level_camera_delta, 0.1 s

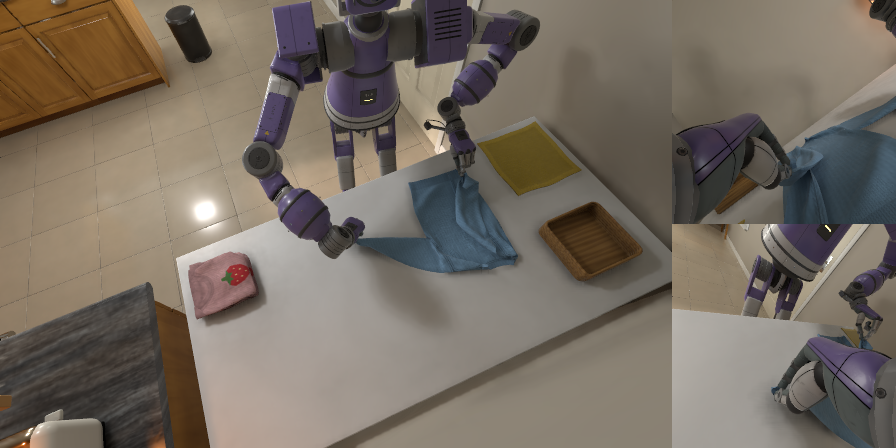R -42 985 466, -1 100 0, 45 0 89, 0, tips 16 40 123, 17 55 124, 7 45 63, -10 44 56. L 341 941 677, 13 79 -60, -16 61 78, 0, tips 14 -42 122, 17 -55 124, 7 -45 63, -10 -43 56. Base. Camera 1833, -8 88 47, 100 9 0

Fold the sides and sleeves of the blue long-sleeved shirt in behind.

R500500500t504533482i506469482m500500500r500500500 L497514507505498501500t506469483i506531482m500500500r500500500
